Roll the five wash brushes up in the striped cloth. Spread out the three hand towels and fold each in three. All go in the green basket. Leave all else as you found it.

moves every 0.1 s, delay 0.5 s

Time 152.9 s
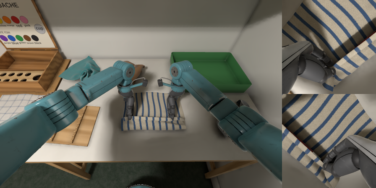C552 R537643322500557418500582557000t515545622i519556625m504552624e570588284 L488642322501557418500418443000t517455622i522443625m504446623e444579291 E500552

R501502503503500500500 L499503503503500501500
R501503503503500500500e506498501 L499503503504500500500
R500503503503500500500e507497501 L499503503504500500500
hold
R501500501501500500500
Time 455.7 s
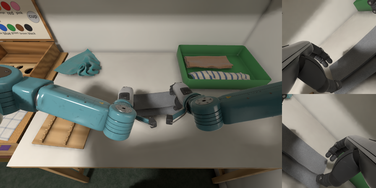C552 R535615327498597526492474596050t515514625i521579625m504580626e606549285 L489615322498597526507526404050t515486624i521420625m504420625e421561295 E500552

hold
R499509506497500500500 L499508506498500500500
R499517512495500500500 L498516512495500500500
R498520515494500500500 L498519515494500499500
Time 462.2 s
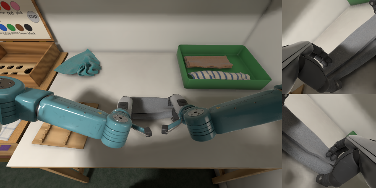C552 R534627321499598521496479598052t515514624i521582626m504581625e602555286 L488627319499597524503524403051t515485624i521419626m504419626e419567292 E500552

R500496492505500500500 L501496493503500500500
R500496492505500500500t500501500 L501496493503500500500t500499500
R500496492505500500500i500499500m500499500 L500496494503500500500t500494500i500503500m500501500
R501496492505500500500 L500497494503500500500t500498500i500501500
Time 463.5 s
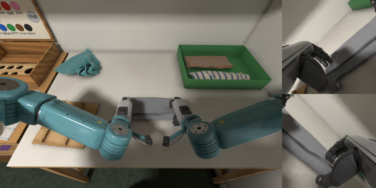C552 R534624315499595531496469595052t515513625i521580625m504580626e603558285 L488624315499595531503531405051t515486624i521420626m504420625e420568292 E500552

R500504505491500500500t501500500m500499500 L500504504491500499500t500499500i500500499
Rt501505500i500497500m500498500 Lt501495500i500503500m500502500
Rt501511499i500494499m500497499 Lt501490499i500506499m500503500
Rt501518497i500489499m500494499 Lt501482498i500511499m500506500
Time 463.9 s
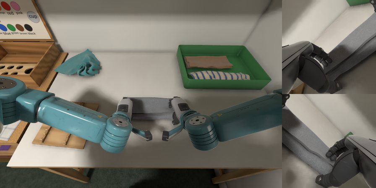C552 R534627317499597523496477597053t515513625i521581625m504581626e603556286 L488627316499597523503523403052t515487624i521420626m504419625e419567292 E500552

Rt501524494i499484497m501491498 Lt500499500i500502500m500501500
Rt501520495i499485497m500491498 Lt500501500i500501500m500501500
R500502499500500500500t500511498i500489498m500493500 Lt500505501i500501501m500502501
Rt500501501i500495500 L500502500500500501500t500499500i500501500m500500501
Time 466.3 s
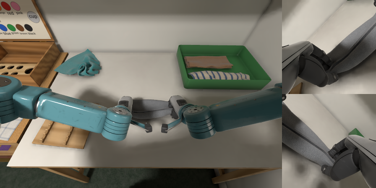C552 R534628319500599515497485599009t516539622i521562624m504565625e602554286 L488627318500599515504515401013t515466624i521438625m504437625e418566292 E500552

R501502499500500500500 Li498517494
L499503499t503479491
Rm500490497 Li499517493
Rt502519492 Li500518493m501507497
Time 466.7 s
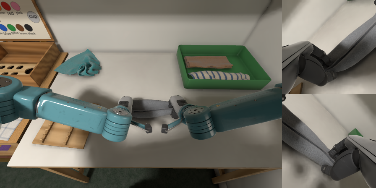C552 R534628319499599515497485599009t516539622i521562624m504564625e603554286 L488628318499599516504516401007t515462623i522441625m504439624e418566292 E500552

L499503499
hold
hold
R500495500500500500500 L500495500500500500500e500494502
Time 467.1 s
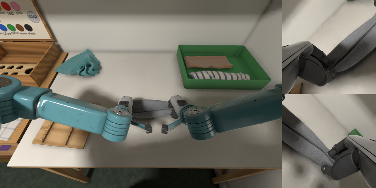C552 R534628319499599516496484599008t516539622i521561625m504564625e603554286 L488628318499599516504516401006t514462623i521442625m504439624e418566292 E500552

R500486502501500500500 L500487501e499490504
R501481505i499485494 L500481503501500500500m500507497e498489504
R501479507501500500500t502520492m501491496 L500478505t503478491e498489503
R501476511502498500500 L501476507501499501500e501487504
R502474515502497500500 L503474510502497500500e505487505
R504472520501496500500 L505473514502496500500e507488505
R506472524501496500500 L506472517502495500500e509486506
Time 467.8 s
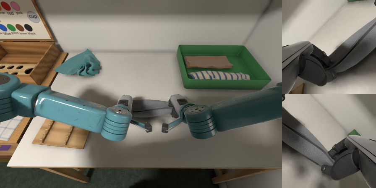C552 R534625319499599516496484599008t516539622i521561625m503563625e603552286 L488625318499599516504516401005t514462623i522442625m504440624e418564293 E500552

R506475527502495500500 L506475519501496501500
R505479528502496500500e505484496 L506479520501496501500
R504484528502497501500e502487498 L505484521502497500500
R503487528501497501500 L504488522502497500500m501507497
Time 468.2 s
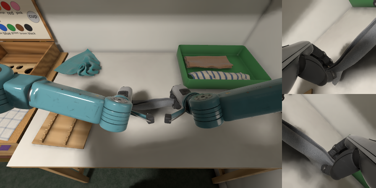C552 R534616323499598518495482598008t517539622i521561625m504563626e605546285 L488616321499598518505518402005t514462623i522442625m504440624e418559294 E500552

R503489528501498500500 L503490523
R502490529502498500500 L503490524501498500500
R502491530502498500500 L502490525501498500500
R502491531501498500500e492493505 L503491526501498500500e509492503
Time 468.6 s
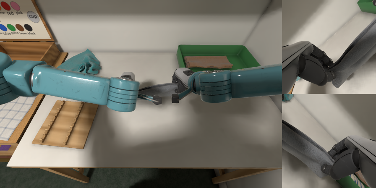C552 R537604335498598520488480597008t517540622i521562625m504563626e608538283 L491604329497598520512520403005t514461623i522442625m504440624e422553297 E500552

R503491532501498500500e490493506 L503492528502498500500e509492503
R502492533501498501500e489495507 L503492529502498500500
R502493533501498501500 L502493530501498500500
R502494534502498500500 L502494531501498500500
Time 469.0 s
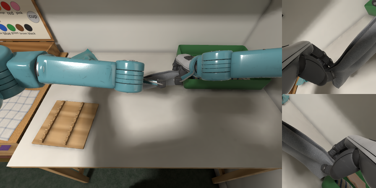C552 R538599347496598521484478596008t517540622i521562625m504563626e607535284 L492599339496598521515522404005t514461623i522442625m505440624e425551298 E500552

R502495535502498500500 L502495533
R502496536502498500500 L502495534502498500500
R501496537501498500500e477500512 L501496535502498500500
R501497538501498500500e473502513 L501497537502498500500m500508497
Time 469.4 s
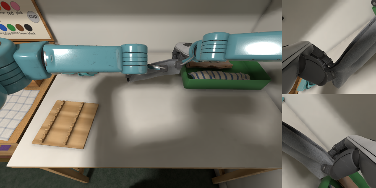C552 R539595361495597522482478596008t518540622i521562625m504563626e603532287 L493595351495597522519523404005t514461623i522442625m505440624e429548299 E500552

R501497540502498501500e470506513 L501498539502498500500
R501498538502498501500 L501498537
R501499524 L501499523501499500500
L500500508t504478491
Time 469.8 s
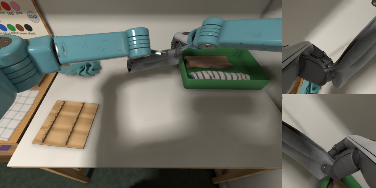C552 R539593376495597523479476595008t518540622i521562625m504563626e596532291 L494593365494597523521524405005t514461623i522442625m505440624e435547300 E500552

Ri499484494
R500500500501500500500
L500501500501500500500
Li498518493
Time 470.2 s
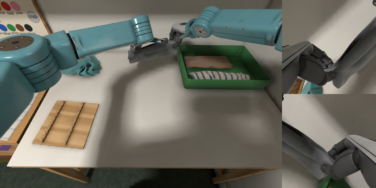C552 R540592392493597524476475594008t518540622i521562625m504563626e583535296 L495592381493597524524525406005t514461623i522442625m505440625e446547300 E500552

hold
hold
Lt504477490
hold
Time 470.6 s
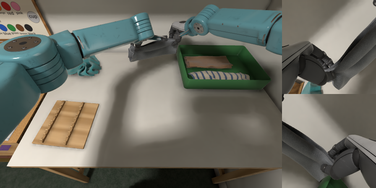C552 R540592395493597525476474594008t518540622i521562625m504563626e582536297 L495592383493597525524525406005t514461623i522442625m505440625e448547299 E500552

hold
hold
hold
B500500499
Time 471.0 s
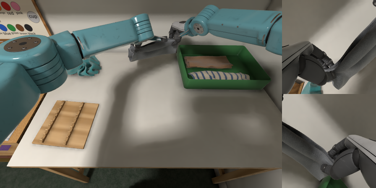C552 R540592395493597525476474593008t518540622i521562625m504563626e582536297 L495592383493597525524526407005t514461623i522443626m505440625e448547299 E500552

B505495493
B515486480
B526475465
B535466454
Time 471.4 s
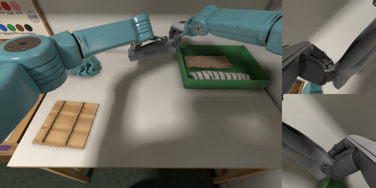C552 R540592395493597525476474593008t518540622i521562625m504563626e582536297 L495592383493597525524526407005t514461623i522443626m505440625e448547299 E500552

R503501501 B539462448
B539462448
B535465452
B529471461
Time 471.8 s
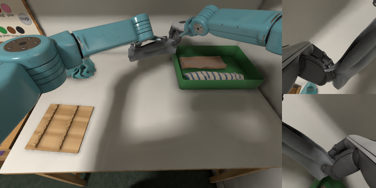C551 R540592395494597525476474593008t518540622i521562625m504563626e580536297 L495592383494596526524526407005t514461623i522443626m505440625e446547298 E500552

L499499499500500500500 B519481473
Lm500508497 B508492488
hold
hold
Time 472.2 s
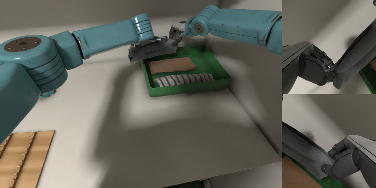C552 R540592394493597525476474593008t517540622i521562625m504564626e578536296 L495592383493597525524526407005t514462623i522442626m505440625e444547296 E500552

Li498518492
hold
hold
hold
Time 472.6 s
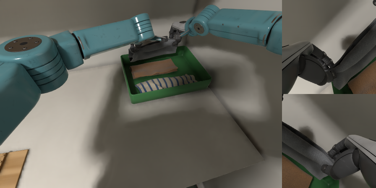C552 R540592394493597525476474593008t516540622i521562625m504564626e581536297 L495592383493597525524526407005t515462623i522442626m504440625e448547299 E500552

hold
hold
R500506506502500500500 L500506506502500500500
R500512513503500501500 L500511512503500501500
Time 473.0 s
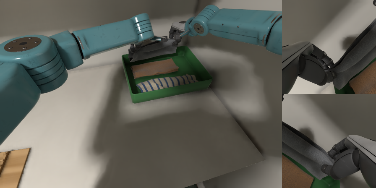C552 R540592395493597525476474593008t516540622i521562625m504564626e582536297 L495592383493597525524526407005t515462623i523443626m504441625e448547299 E500552

R500515515504500501500 L500515514503500501500
R501514513504500501500 L501514512504500501500
R501513509504500501500 L500513509505500501500
R500513507504500501500 L500514506504500501500m500508496
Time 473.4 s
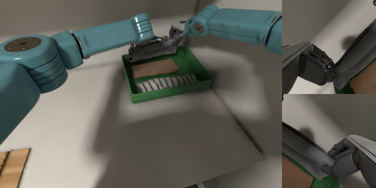C552 R540592395493597525476474593008t516540622i521562625m504564626e582536297 L495592383493597525524526407005t515462623i523443626m504441625e448547299 E500552

R499514505504500501500 L500514503503500501500
R500514502504500500500 L500514502503500501500
R501514501503500500500 L500514501503500501500
R500514501502500501500 L500513500503500501500
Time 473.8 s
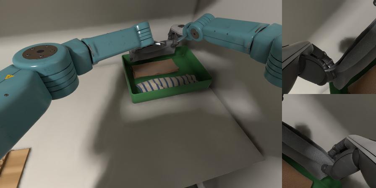C552 R540598400492595530476469592008t516540622i521562625m504564626e577543298 L495598389492595530524531408005t515462623i523443626m504440625e454551298 E500552

R500513501502500501500 L500513500
R500511500503500501500 L500511500502500500500
R500509497 L500509498
R501507495500500500500 L501508495
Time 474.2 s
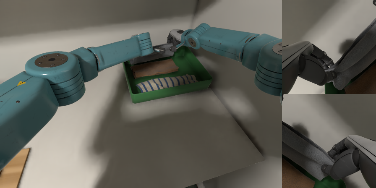C552 R540604402491593535476464590008t516540622i521562625m504564626e574548298 L495604390491593534524536410005t515461623i523443626m504440625e457555297 E500552

R503506493e509497499 L502506492
R503506490499500500500 L502505490499500500500
R503505489 L503505489
R503506489499500500500 L503505489
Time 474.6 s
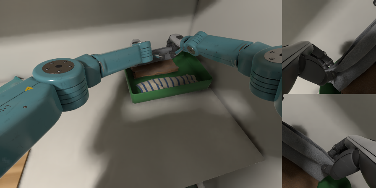C552 R540609402490592538476461589008t516540622i521562625m504564626e573552298 L495609390490592537524538411005t515461623i523443626m504440625e459558296 E500552

R503506490 L502506490499500500500
R502507491 L502507492
R502507493499500500500 L502508493499500500500
R502507493 L502508493
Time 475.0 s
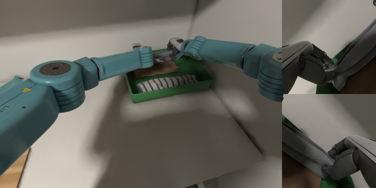C552 R541612399490592537476462589008t516540622i521562625m504564626e577552297 L496612387490593537524538411005t515461623i523443626m504440625e456559296 E500552

R502508493499500499500 L501507493499500499500
R502507494 L501507493
R502506495499500500500 L502507494499500500500
R502506495498500500500 L502506495498500500500
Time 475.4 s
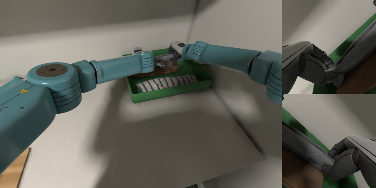C552 R542615395490593536476463590008t516540622i521562625m504564626e583554295 L497615383490593536524537410005t515461623i523443626m504440625e454561296 E500552

R501504496 L501503497
Rm500490496 L500501499
hold
hold
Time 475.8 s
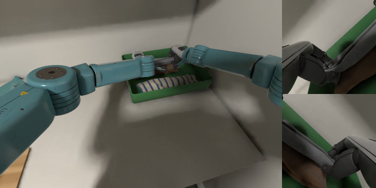C552 R543618392491593535476464590008t516540622i521562625m504564626e586556294 L497618380491593535524536410005t515461623i523443626m504440625e452562296 E500552

Lt503480492i497516494m500507497
R500499501499500500500t501517493i499486495m501491496 L500500500499500500500t502483494i497514495m500506498
Rt501512495i499489496m501492497 Lt502488496i498510496m500504498
R500499500499500499500t500510496i499490497m501493497 L500499500499500499500t501497499i499503498m500501499
Rt500506498i500493498m500495498 Lt501507500i500495499m500496500
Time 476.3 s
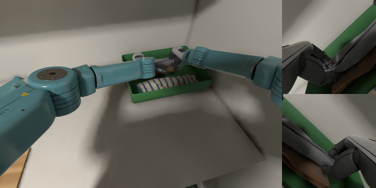C552 R543619391491594533476466591008t516540622i521562625m504564626e587556294 L498619379491594533524534409005t515461623i523443626m504441625e453563296 E500552

Rt499497501i500498500m500498499 L500499500499500500500t501505500i500498499m500499500
R500500500499500500500t499489501i500504500m500503499 Lt501509500i500493499m500494500
R501499499t499492501i500502500m500501499 L501499499499500500500t501506501i500496500m500497500
R500499499499500500500t499488501i500508500m500507500 L500499499t500510500i500492500m500492500
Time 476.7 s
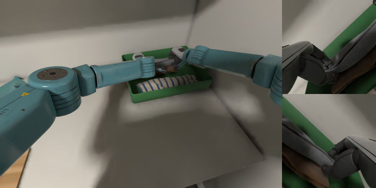C552 R543619391491594532476467591008t516539623i521562625m504564626e586555294 L498619379491594532524533409006t514462624i521442626m504441625e453563296 E500552

R500499499t500494500i500503500m500503500 L500499499499500500500t500503500i500497500m500497500
R500499500498500499500t500493500i500507500m500507500 L500499500498500499500t500505500i500494500m500493500
R501498500497500499500t500499500i500502500m500501500e496490503 L500498500497500499500t500502500i500497500m500497500
R500496500497500499500t500495500i500506500m500506500e496489503 L500497499497500499500t500505500i500494500m500494500
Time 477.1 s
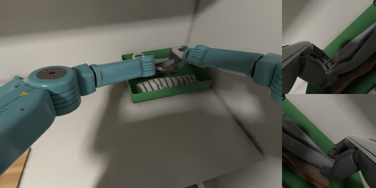C552 R543619391492595531475468592018t515531624i521564625m504565625e586555294 L498619379492595531524532408019t515471624i521436625m504436625e453563296 E500552

R500496499497500499500t500498500i500502500m500502500e497490502 L500496499497500499500t500502500i500498500m500498500
R500495499497500499500t500494500i500506500m500506500e497491502 L500495499t500506500i500495500m500494500
R500494498497500499500t500498500i500502500m500502500e499491501 L500494499498500500500t500503500i500498500m500498500
R500493498497500500500t500494500i500506500m500506500e500491501 L500493499497500499500t500506500i500494500m500494500
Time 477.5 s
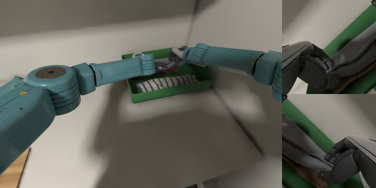C552 R543618390493596529475470592033t515523624i521570625m504571625e586553295 L498618378492596528525529408032t515477624i521430625m504430625e452562296 E500552

R500493498497500500500t500498500i500502500m500502500 L500491499496500499500t500502500i500498500m500498500
R500489500495500498500t500495500i500505500m500505500 L500489499495500499500t500504500i500496500m500496500
R501485499493500497500t501498500i500502500m500502500 L500485499493500498500t500502500m500498500
R501479499492500498500t501496500i500503500m500503500 L500480499492500498500t500503500i500497500m500497500
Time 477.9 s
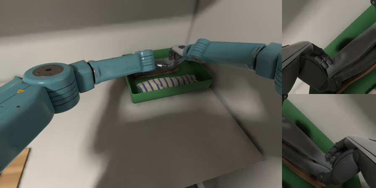C552 R543616390494597525475475593042t515519624i521575625m504575625e584549296 L498617378493597525525526407042t515482624i521425625m504424625e452561296 E500552

R500475498491500498500 L501475498491500498500
R499471498491500498500t500497500i500502500m500502500 L501472498491500498500t500503500i500498500m500498500
R500471497492500498500i500502500 L501472498492500498500
R500481498 L500481499
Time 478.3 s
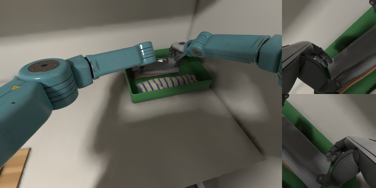C552 R543612389495598519475481595050t515514624i521580625m504580625e583545297 L498612377495598519525519405050t515486624i521421625m504420625e451559297 E500552

hold
hold
hold
L485494494501503496500
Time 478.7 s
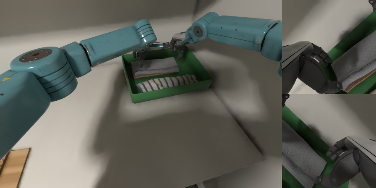C552 R544602388498600506474494596056t515511624i521582625m504582625e581540297 L499602376498600506526506404055t515488624i521418625m504418625e452553298 E500552

L470488488502507492500t500499500m500501500
L459485484503508491500
L458484483504508491500i500501500
L459483483504509490500e433502483
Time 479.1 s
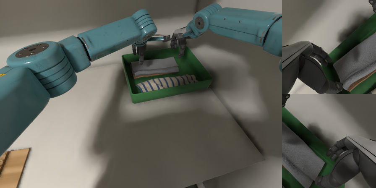C552 R544598387499600504474496597057t515511624i521583625m504583625e581538297 L499598375499600504525504403057t515489624i521418625m504417625e452550299 E500552

L459483483503509490500t500499500e437500478
L458484483503509490500e443500474
L458485483503509490500t500499500i500501500m500501500e447501470
L459484483503509490500e451499467
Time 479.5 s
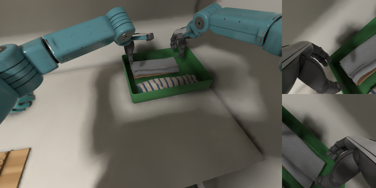C552 R544598387499600504474496597057t515511624i521583625m504583625e581538297 L487593370509599507517506402056t515489624i521418625m504418625e432552299 E500552

L459484483503509490500t500499500e455497464
L459484484503509490500
L460484484504508491500
R500500500499500500500 L472490489503506494500
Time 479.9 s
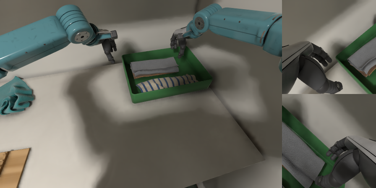C552 R544598387499600504474496597057t515511624i521583625m504583625e581538297 L470586364524596511505510401054t515488624i521418625m504418625e405552290 E500552

hold
L499500500499500499500
hold
hold
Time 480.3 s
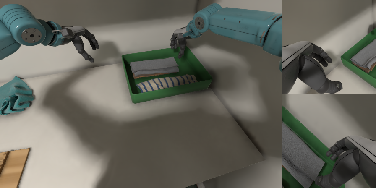C552 R544598387499600504474496597057t515511624i521583625m504583625e581538297 L453579357539591512494515401053t515487624i521419625m504419625e386551275 E500552

hold
hold
B500501502
B500506508
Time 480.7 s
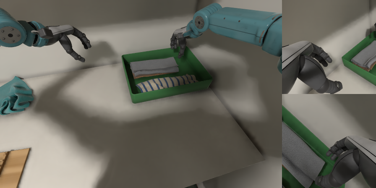C552 R544598387499600503474497597057t515511624i521583625m504583625e580538297 L448577354543589512491518402053t515487624i521419625m504419625e380551268 E500552

B500513518
B500520529
B500527539
B499533547
B499539555
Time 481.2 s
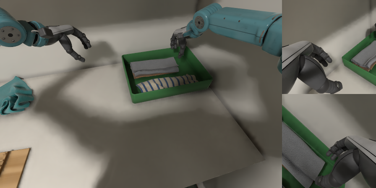C552 R544598387499600503474497597057t515511624i521583625m504583625e580538298 L448577355543589512491517402053t515487624i521419625m504419625e380551268 E500552

B499544563
B498548569
L499500500 B498551573
B498552576
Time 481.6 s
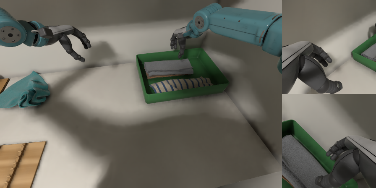C552 R543598387499600503474497597057t515511624i521583625m504583625e580538297 L448577354543589512491517402053t515487624i521419625m504419625e380551268 E500552

B497553578
B497554578
B498553577
B498551574
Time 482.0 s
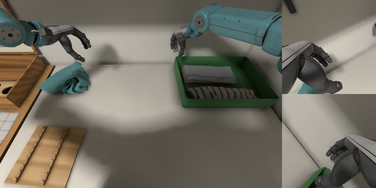C552 R544599387499600503474497597057t515511624i521583625m504583625e575538300 L448577354543589512491517402053t515487624i521419625m504419625e375551265 E500552

B498548569
B498544563
B499539557
B500534549
